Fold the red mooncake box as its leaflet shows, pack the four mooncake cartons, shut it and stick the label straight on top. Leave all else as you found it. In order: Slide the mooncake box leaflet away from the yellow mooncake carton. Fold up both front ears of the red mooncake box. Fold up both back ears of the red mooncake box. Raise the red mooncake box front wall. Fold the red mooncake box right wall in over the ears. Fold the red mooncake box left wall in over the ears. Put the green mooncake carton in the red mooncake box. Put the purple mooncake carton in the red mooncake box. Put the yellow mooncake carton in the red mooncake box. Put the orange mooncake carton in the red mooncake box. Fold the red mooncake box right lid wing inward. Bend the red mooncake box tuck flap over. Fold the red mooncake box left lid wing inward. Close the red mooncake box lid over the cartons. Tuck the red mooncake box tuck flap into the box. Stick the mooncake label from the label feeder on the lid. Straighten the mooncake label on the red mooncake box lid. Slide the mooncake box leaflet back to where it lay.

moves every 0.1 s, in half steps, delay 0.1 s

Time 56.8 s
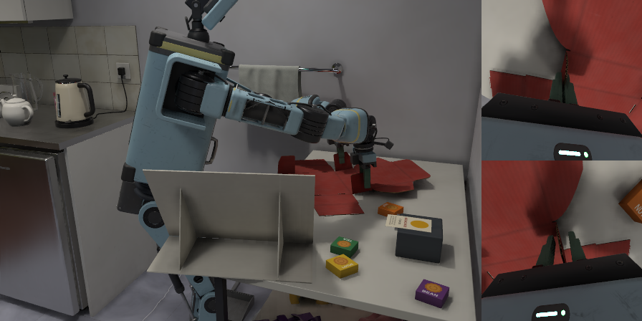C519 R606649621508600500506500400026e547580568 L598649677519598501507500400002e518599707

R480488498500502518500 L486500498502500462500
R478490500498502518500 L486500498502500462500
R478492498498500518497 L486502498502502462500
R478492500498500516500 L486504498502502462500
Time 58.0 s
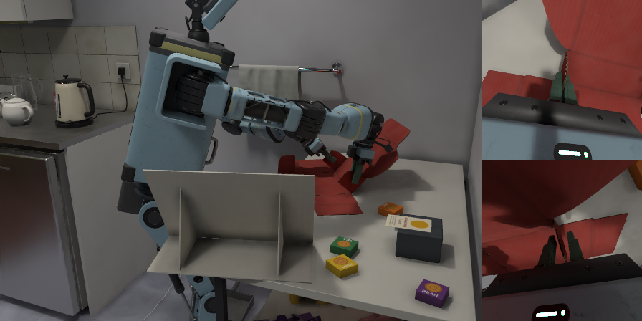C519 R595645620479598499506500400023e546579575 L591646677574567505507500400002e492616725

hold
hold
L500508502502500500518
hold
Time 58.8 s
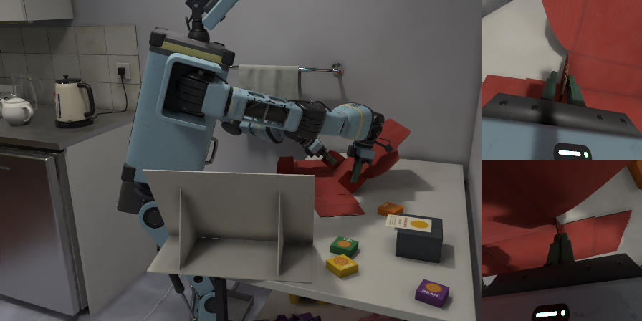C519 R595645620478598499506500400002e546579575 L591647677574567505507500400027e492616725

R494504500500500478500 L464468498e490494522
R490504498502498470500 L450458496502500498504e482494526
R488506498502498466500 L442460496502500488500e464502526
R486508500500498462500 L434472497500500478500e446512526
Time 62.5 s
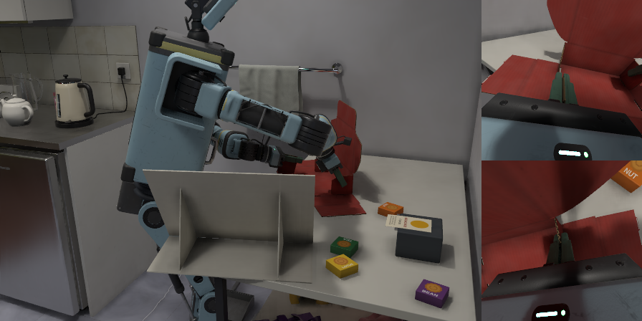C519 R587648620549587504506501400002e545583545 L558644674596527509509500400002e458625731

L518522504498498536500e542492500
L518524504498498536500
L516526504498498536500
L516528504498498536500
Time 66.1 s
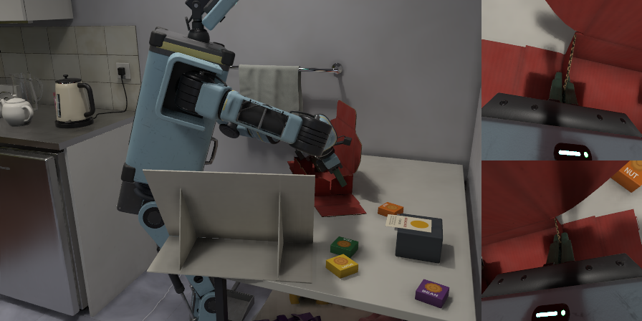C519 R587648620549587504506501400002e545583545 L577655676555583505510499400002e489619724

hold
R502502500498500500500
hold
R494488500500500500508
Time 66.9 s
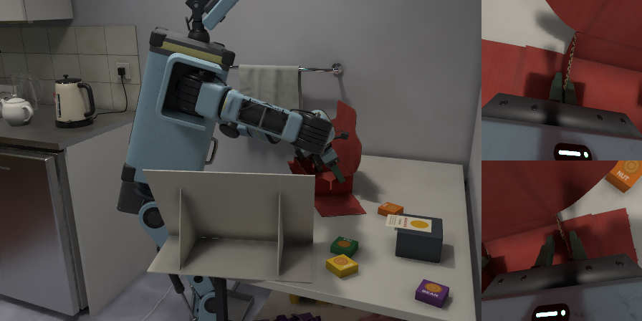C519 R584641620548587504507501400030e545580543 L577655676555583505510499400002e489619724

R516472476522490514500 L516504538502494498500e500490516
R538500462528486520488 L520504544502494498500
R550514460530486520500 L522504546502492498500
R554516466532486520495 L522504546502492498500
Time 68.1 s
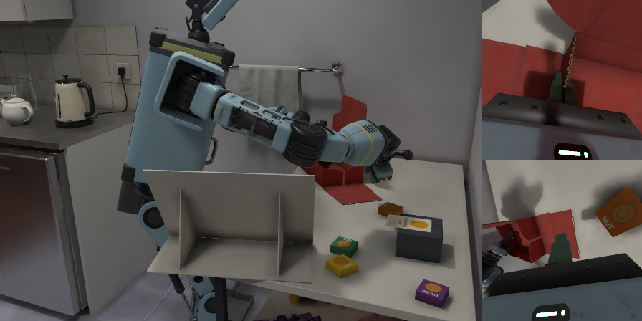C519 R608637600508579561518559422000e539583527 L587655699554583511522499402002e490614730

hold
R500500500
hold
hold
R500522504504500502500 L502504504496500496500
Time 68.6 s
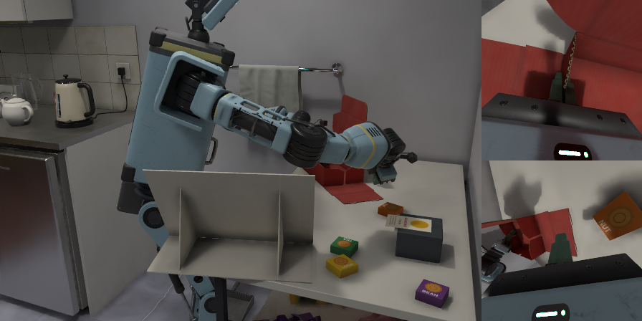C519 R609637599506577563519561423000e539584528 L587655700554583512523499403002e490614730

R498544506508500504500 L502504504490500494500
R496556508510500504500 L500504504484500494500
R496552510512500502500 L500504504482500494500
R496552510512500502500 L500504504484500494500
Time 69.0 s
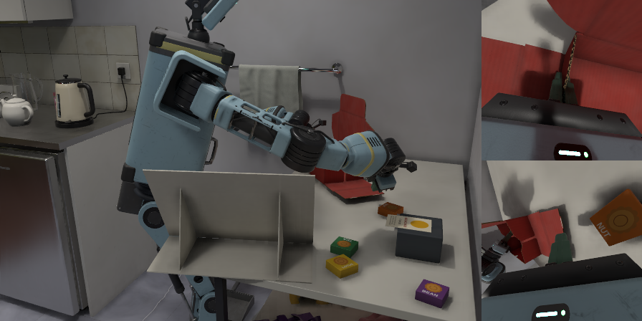C519 R609644600505574567517565426000e538589531 L587655700556583507524492403002e488614732

R496548512510500502500e498524526 L500504502486500494500
R494532532e502514524 L500504502490500494500
R490516554e502508522
R485508566e502508524
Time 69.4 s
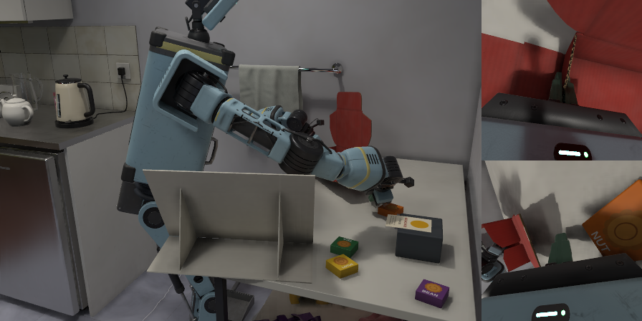C519 R608653604504569572516571431000e538594536 L587655700558582498523482405002e485614734

R485504562e504506522 L502504500502500498500
R490486544502500500500e504498508 L502504500510500500500
R496468526504500500500e502490494 L502504498520502502500
R500458514504502500500e502486488 L502504496524502502500
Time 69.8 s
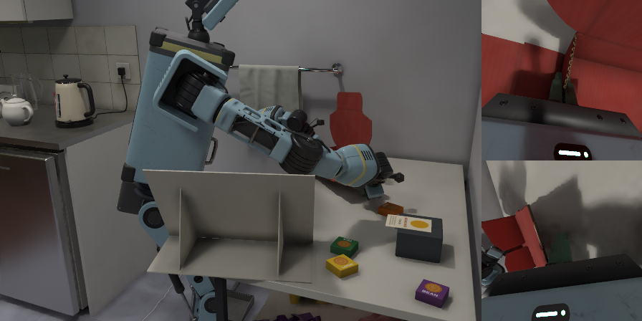C519 R605654616504569572516571431000e538595540 L587655701557582501524484404002e486614733

R498456516506500502513e502488488 L502504496524500502500
R494454530512500502500e504492496 L502504498516500500500
R490456544516500504534
R490468548518500504500 L500504500
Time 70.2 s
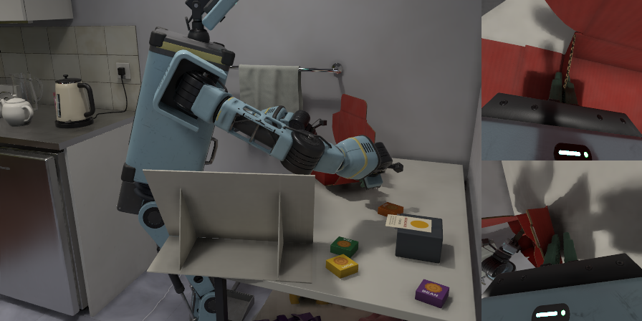C519 R604644620503565576515575435013e539593538 L587655700555583511523497403003e489614731

R490488544518500504532
R492498538516500504500
R494500532514500504532 L500504500502500498500
R492506534512500502500
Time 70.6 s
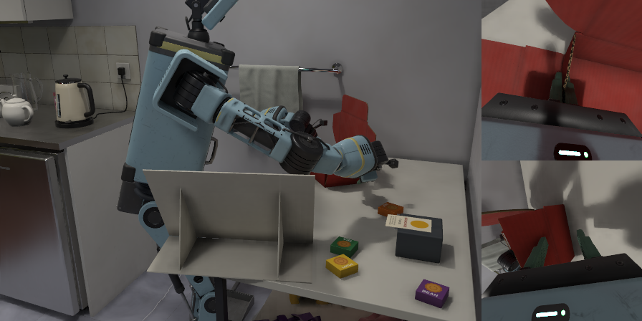C519 R602640629501555583513583445059e538595541 L587655700554583513524499403002e490614730

R492508536508500502500
R490500544500500500493
R488488552492500498486
R488486554480500496500
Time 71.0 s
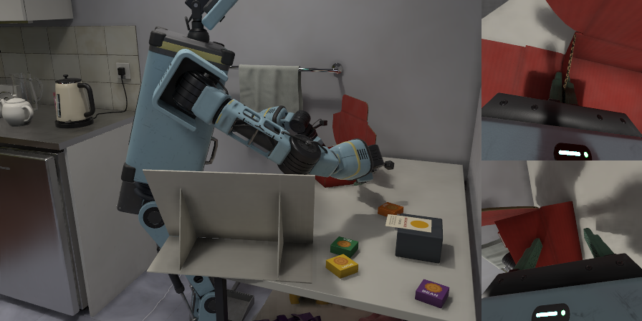C519 R600641637501551586511586450081e538598546 L587655700554583513524499403002e490614730

R490494546470500492497e530454520
R492500536466500490500e532448524
R494506524464500492500 L502504492
R498508514462500492500
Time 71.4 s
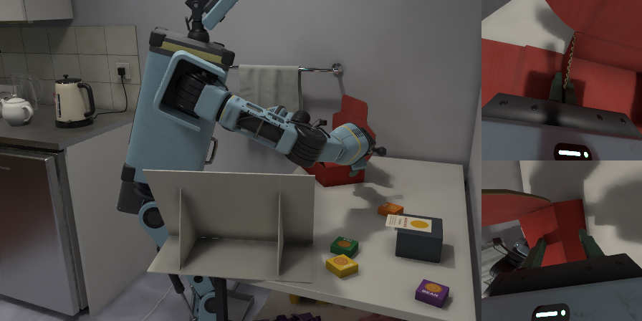C519 R598639646504566575515574435064e543590550 L587655701554583513524499403002e489614731

R502510506460500492495
R502510504462500492500
R504510500462500490500
R504510500462500490500
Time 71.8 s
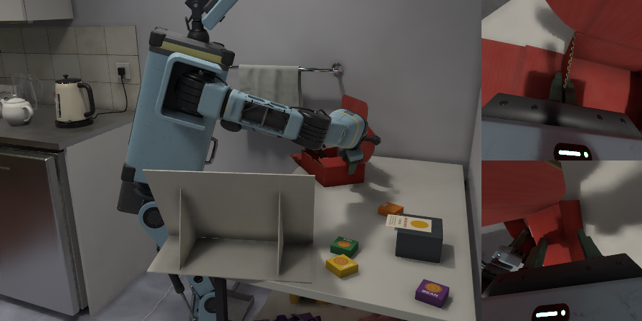C519 R597640649508583555519553417059e547581558 L587655701554583513524499403002e490614730

R504512500462500492497
R502514498462500492500e503470562
R502516496462500492486e499474564
R504528494462500490500
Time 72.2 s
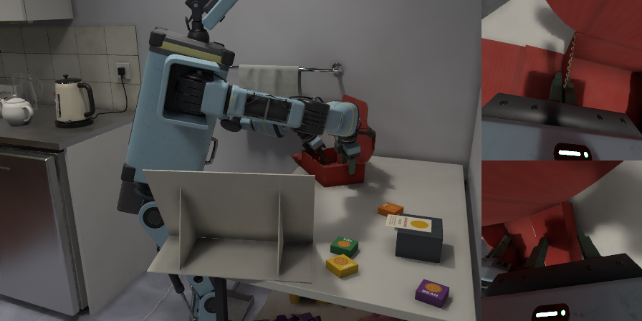C519 R597643649514594531522527406056e548574569 L587655700554583513524499403002e490614730

R504542486464500490485
R506540484472500488500
R506530484480498484500
R510512484484498476500
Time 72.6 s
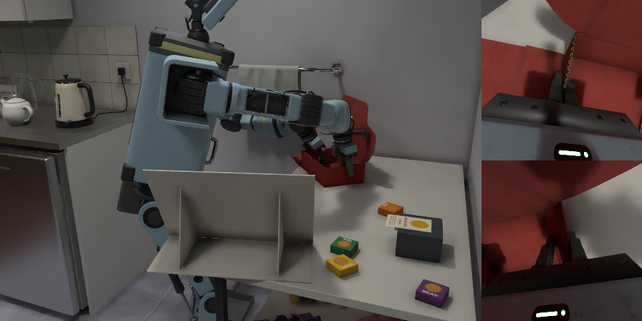C519 R598649647521597507524502403029e546574581 L587655700554583513524499403002e490614730

R510502486486496468500
R512500486486494464500
R512498488486494464500e502484504
R514494488484496462500
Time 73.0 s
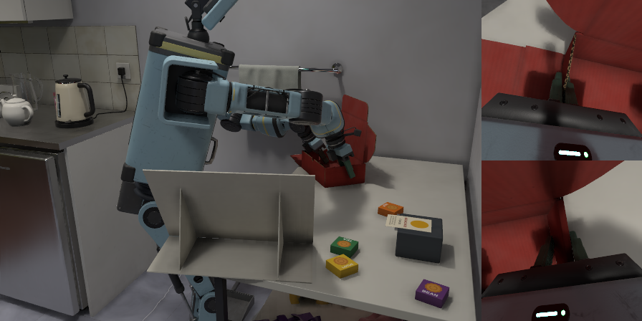C519 R598650646541591499526488404032e547572581 L587655700554583512524499403002e490614730

R512492488482496462500
R512492488482496460510
R510492490484496464497
R508502494488498476500
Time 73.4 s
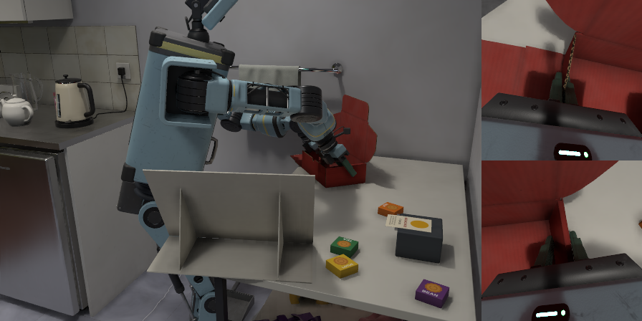C519 R600649644563578494525473407032e547570583 L587655700555583513524499403002e490614730

R504510494
R502514496
R502514496496502498490
hold
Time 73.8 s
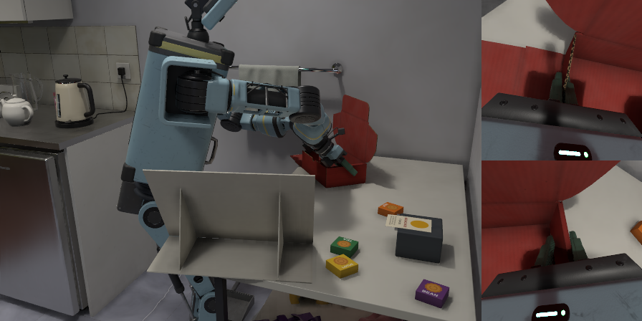C519 R601648644571570492523467408030e546570584 L587655699555583513524499403002e490614730

R500516500498502500495
R500518500
R500524500
R500532500
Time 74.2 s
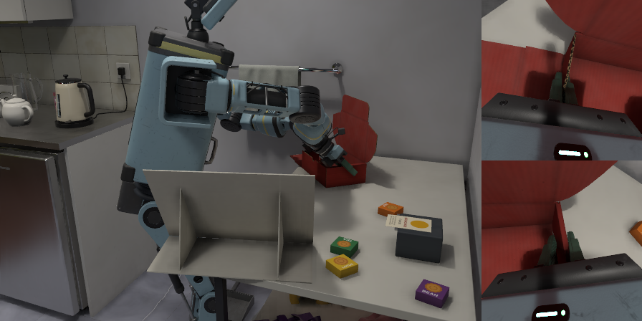C519 R601648643571570492523467408023e546570584 L587655700554583513524499403002e490614730

R498538500
R498540500498504500510e492522518
R498540500496504500503
R500540500496502500508
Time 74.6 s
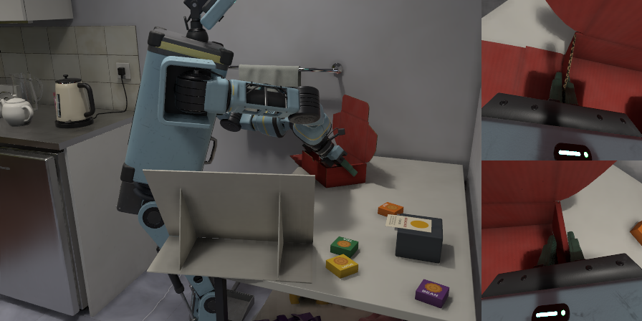C519 R601648643571570493523467408025e546571584 L587655700554583513524499403002e490614730

hold
R504518502500502498507
hold
hold
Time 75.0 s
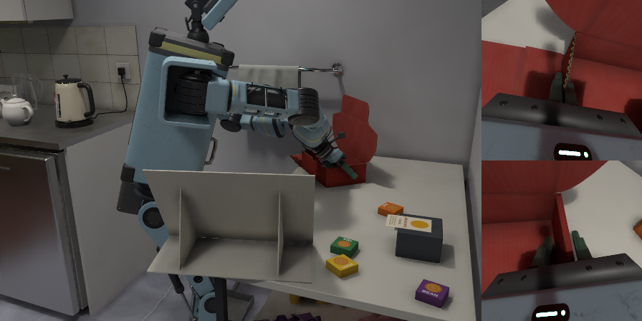C519 R601652643570571491523466409040e546572586 L587655700554583513524499403002e490614730

hold
R502520502
R502524502
hold
hold
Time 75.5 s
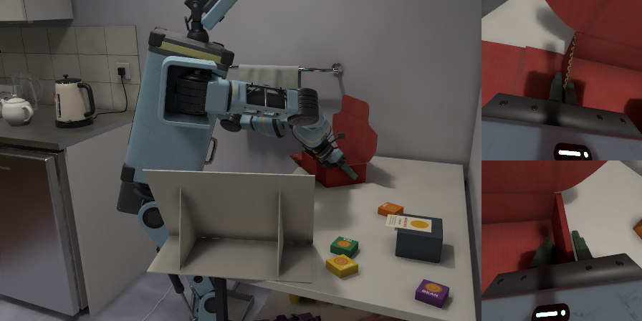C519 R601652643570571491523466409040e545573586 L587655700554583513524499403002e490614730

R502514502500500496503
R502504502502500496505
R504494502502502494500
R504486500502502496500
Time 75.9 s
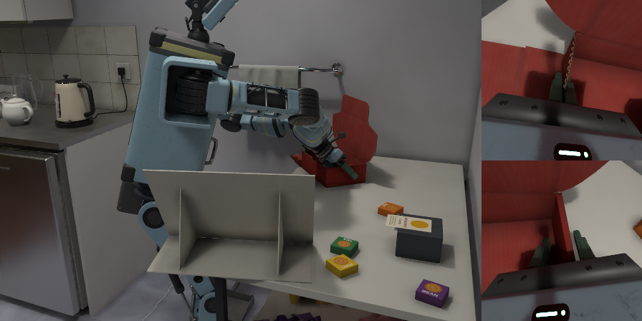C519 R601652643569571491523466409045e546572586 L587655700554583513524499403002e490614730

R500490500506502510500
R498498500510504524500
R496504500512506530500
R496504502512506532497
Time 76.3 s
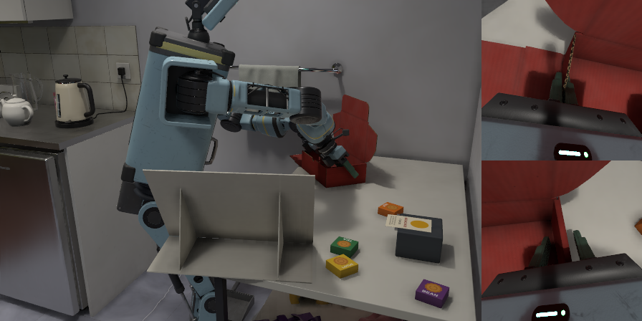C519 R601650644561579493524473407045e547571583 L587655700554583513524499403002e490614730

R496502502512506532500e502496490
R494502502512506532500
R494502502512506532500
R492504500512504532493
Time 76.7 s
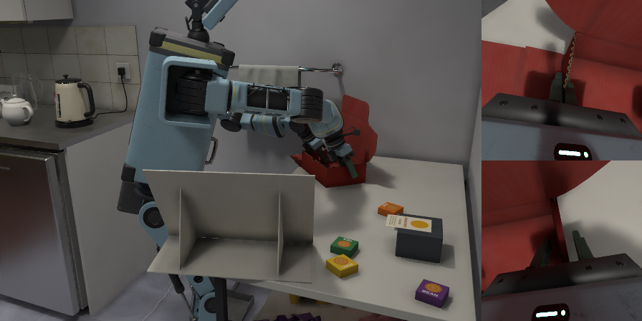C519 R599650644541591498525487404042e547570581 L587655700554583513524499403002e490614730

R494506500512504532500
R494508500510504528500
R496508502506504516500
R498504500
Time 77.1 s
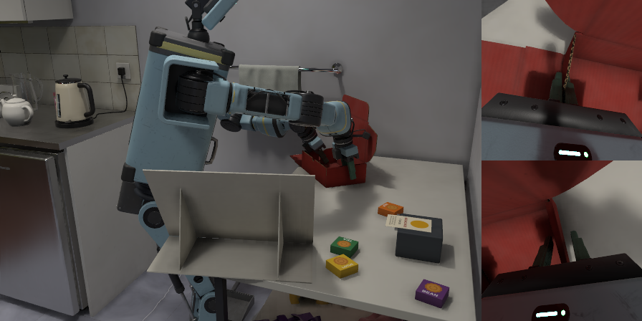C519 R598650644521598505523500403035e547573580 L587655700554583513524499403002e490614730

hold
R500500500500500500465
R500502500
hold
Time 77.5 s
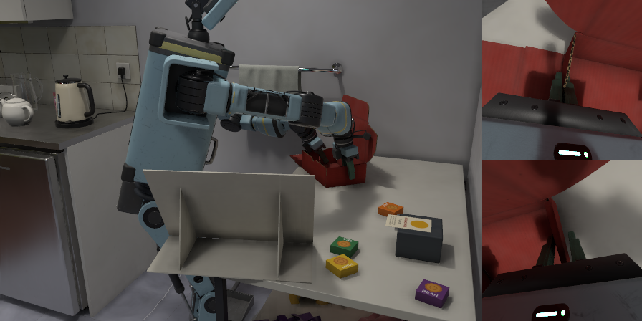C519 R598650644520598505523500403019e547574580 L587655700554583513524499403002e490614730

hold
R502502498498500500500
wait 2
L500504502502500498520
hold
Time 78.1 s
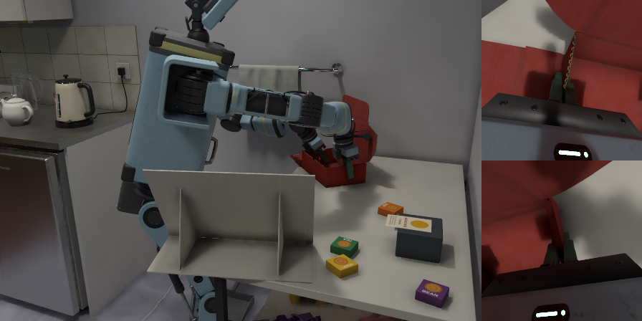C519 R598650645520598506524501403009e547574580 L587655700554583513524499403002e490614730

hold
hold
L498500500502502500508
L484482496e494494514
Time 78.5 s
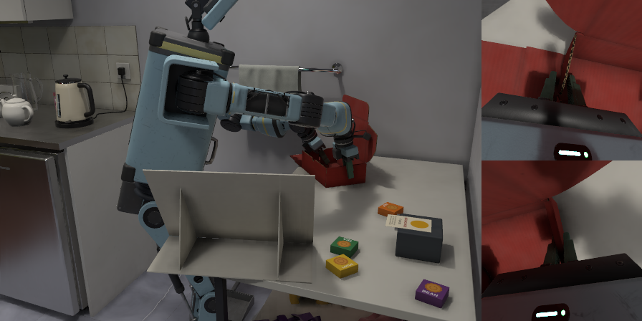C519 R598650645520598506524501403009e547574580 L587655700555583513524500403022e490614730

R500502496 L470460490500500498500e488492522
R494502486 L466456480
R490502474496498500500 L466468470500498500500
R488502464 L466474458500496500500
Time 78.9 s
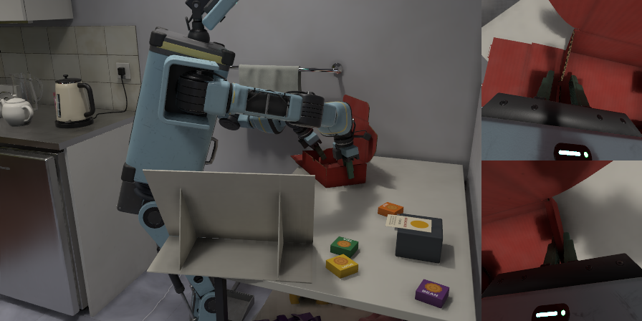C519 R598650643520598506523501403009e547574578 L582649698555582513524500403030e488613733

R484502458498496500500e508486454 L462474452498496500497
R482502452498496500500e508484448 L454470460494498502500
R480502450496496500500 L448468472488498504500
R480502448498494500500 L450480494476500508500
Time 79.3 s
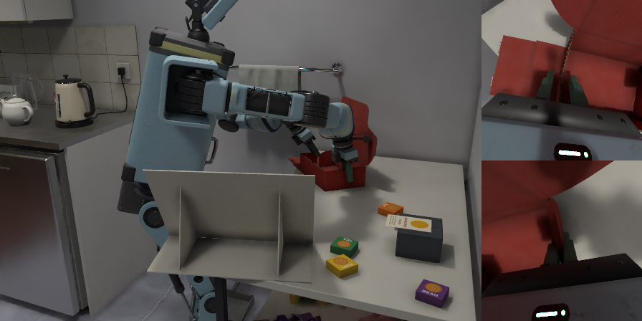C519 R595650635520598506525501403009e549571568 L573642689555583513526498403030e487614732

R480502444498494500500 L458490512468500510500
R480502444498496500500 L462498520464502510500
R478502446498496500500 L460502520464502508484
R480502446498494502500e496486448 L458500522464502508500
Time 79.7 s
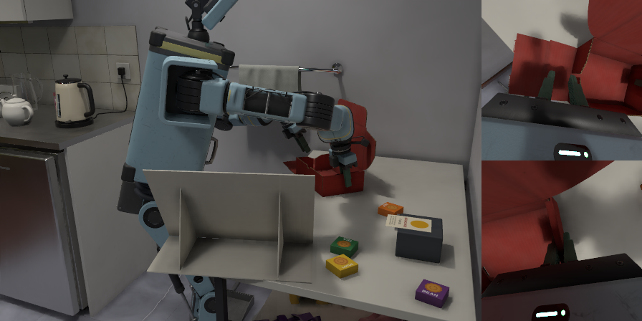C519 R591650623520598507528501404009e550569554 L563639690550587494526479406027e478614738

R480502448498494502500 L460498524464502508495
R482502450498496500500 L462498528462502508500
R484502456498496500500 L462498532464502508494
R486502462 L466498538466504508500
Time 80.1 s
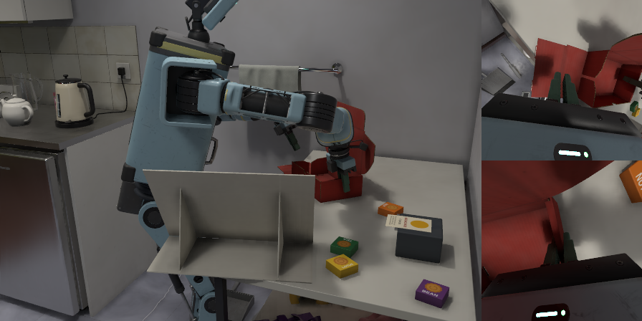C519 R587650612520598507531501405009e548567542 L555639695545584470526456414006e464610747

R488502472498498502500 L472498538468504506500e452464534
R494502482498498502500 L482498528478502504500
R498502492 L492498512490500502500
L498500502
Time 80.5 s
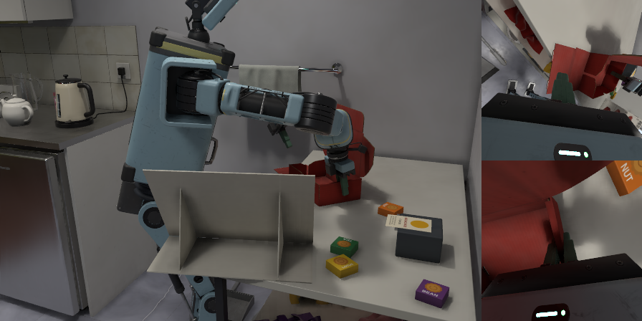C519 R584650606520598508533501406009e547567536 L548638702541577451526439425000e454603754

hold
R500502498
hold
L502504500
R500502498504500504500 L504522498496500500500
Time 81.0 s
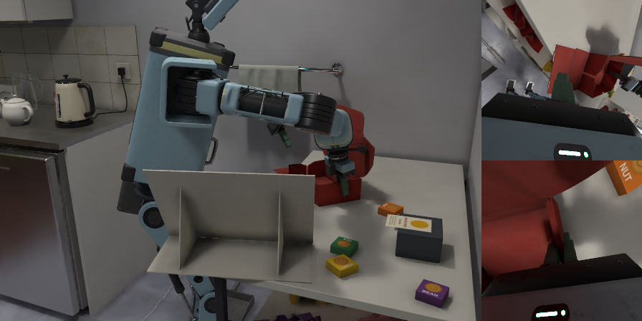C519 R584650605520598508533501406009e547567536 L548638702541577451527438426000e453603754

R502504496510500506500 L506540494492500498500
R500504496514500506500 L508550494490500496500
R500504496516500508500 L508552494490500496500
R500504496516500508500 L508552494490500496500
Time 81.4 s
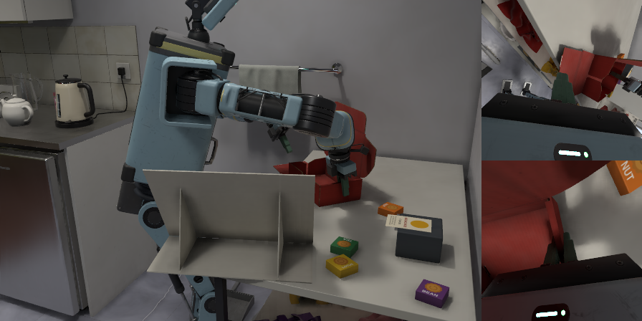C519 R585650605517597514534508406009e545567533 L549646701542574447526434429000e452607751

R500504496516502508500 L510550490490500498500
L516532470494500498500
L520514450
R500504500500500502500 L523506438
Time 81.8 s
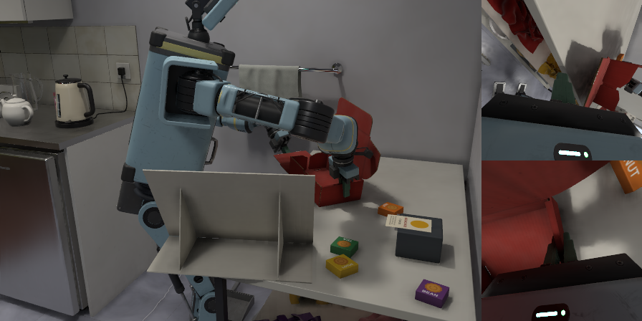C519 R585650604514596524533519407009e543569528 L552655698543569442524429433000e453613746

R500504500498500502500 L521504440
R498504502490500498500 L514486456498498500500
R498504504480500494500e516484532 L510466476496498498500
R498502506476500494500 L506458488496500498500
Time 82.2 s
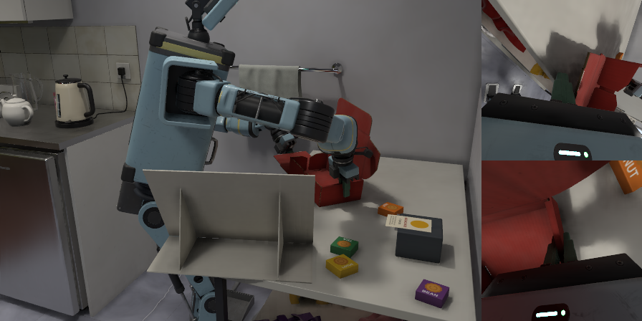C519 R585650604515596522533516407009e544569529 L556655686544569442524429434000e458617741

R498502508476500494500 L506456486494500498513
R500502504484500496500 L512454472490500496500
R500502502 L516456458484500496535
L516468454482500494500
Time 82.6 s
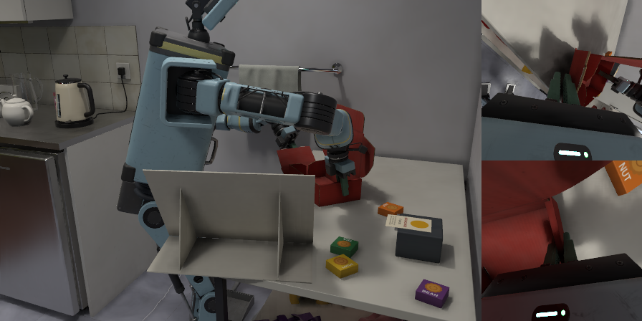C519 R585650605520598508533501406009e547566536 L558646683545565439523425438013e460617741

L514486458484500494532
L512498466486500494500
L510502468486500496532
L510508468488500496500
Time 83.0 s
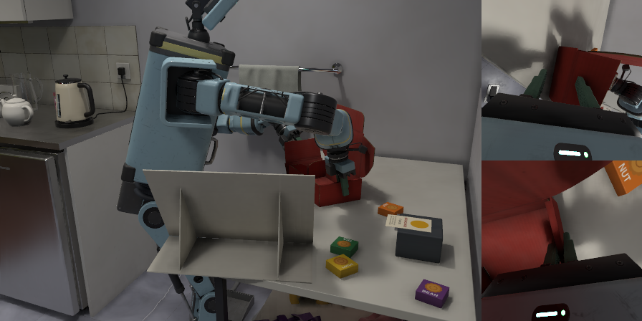C519 R585650605520598508533501406009e547566536 L561641674548555432519417447059e462621736

L512510466492500498500
L514498458500500500494
L516488448508502502486
L516488448520502506500
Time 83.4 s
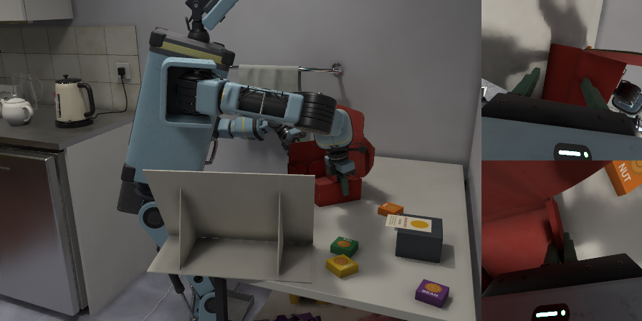C519 R585650605520598508533501406009e547566536 L564642666549550429518414452075e464624731

L514494456528500510497
L512498466534500512500
L508506476536500512500
L504508490536500512500
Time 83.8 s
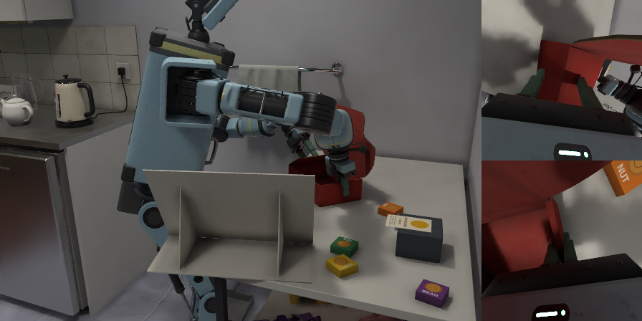C519 R585650605520598508533501406009e547566536 L567640657544566439523426437064e476624726

L502510494538500514496
L502510496538500514500
L502510498536500512500
L502514498536500512500
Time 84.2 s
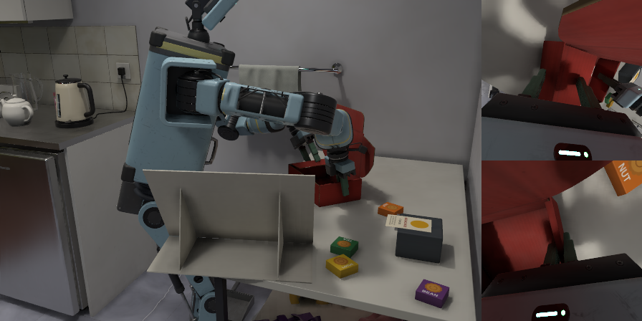C519 R585650605520598508533501406009e547566536 L567642655537583459529447420060e488620722

L502516500538498514496
L500516502538500514500
L500516502536500512487
L498530506536500512500
